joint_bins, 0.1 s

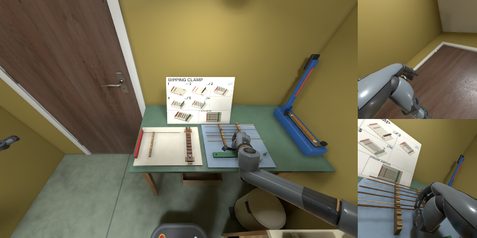R joints 4 66 -48 112 -22 -57 115, 552 -309 45, 40 0 -92, 81 -47 35, 0, tips 17 39 107, 24 51 109, 6 44 71, -13 40 62. L joints -63 18 43 139 -104 -12 -121, 340 483 393, 99 -10 10, -8 -97 -24, 96, tips 17 13 122, 29 -106 123, 6 -107 125, -18 -107 121. Torso joints 712. Base. Head 0 46. Camera 156 0 649, 69 0 -73, 0 -100 0

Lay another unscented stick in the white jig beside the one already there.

130 124 126 133 124 120 127 0 128 128 128 128 128 128 128 128 127 128 128 127 129 128 128 128 128 129 127 255 128 128 128 128 128 128 128 128 128 128 128 128 128 128 128 128 128 128
